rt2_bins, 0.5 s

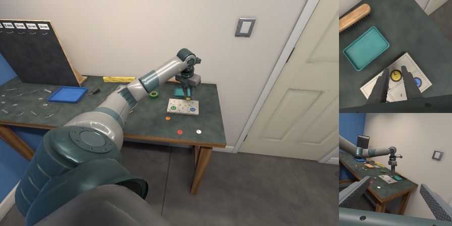R 590 -87 257, 11 99 -7, 99 -10 10, 128. L 669 532 63, 25 5 -97, 21 -98 0, 31. Camera 110 64 593, 48 56 -68, 75 -66 0

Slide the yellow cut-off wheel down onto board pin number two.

0 128 128 128 128 128 128 0 119 138 118 128 128 128 203
